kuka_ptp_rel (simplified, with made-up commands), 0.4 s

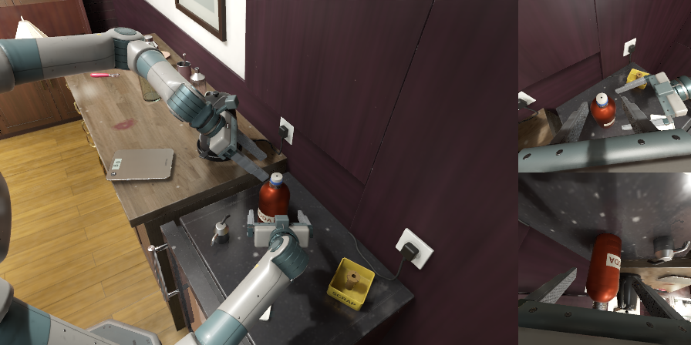R joints 24 17 -15 92 -115 68 133, 690 -83 138, 40 76 -51, -89 47 0, 128. L joints 79 28 -90 113 -141 66 69, 679 -8 272, 62 -34 -71, -44 -89 4, 76. Torso joints 908. Base. Camera 327 -573 855, 38 63 -68, 87 -49 4

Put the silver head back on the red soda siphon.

R: PTP_REL {A1 1.55, A2 -3.46, A3 -1.99, A4 -5.41, A5 -1.99, A6 -2.87, A7 -2.13}
L: PTP_REL {A1 0.77, A2 -2.98, A3 1.87, A4 1.89, A5 12.01, A6 12.49, A7 10.12}
SET_torso({t1 -0.8})
